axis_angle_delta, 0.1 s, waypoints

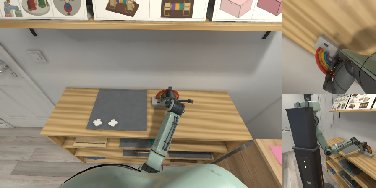R 429 -576 133, 76 -65 1, 6 5 -100, 7, tips 22 37 129, 24 74 130, 8 53 87, -13 49 78. Base. Head -40 49. Camera 90 -50 789, 50 -41 -76, -64 -77 0

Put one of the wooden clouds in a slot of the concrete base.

position: -0.5 0.4 0.0; gripper: 0.7; thumb: -0.1 0.0 0.0; index: 0.0 0.0 0.0; middle: -0.1 -0.1 0.2; ring: 0.0 -0.1 0.1
base: 0.0 0.0 0.0
head: 0.6 -0.1
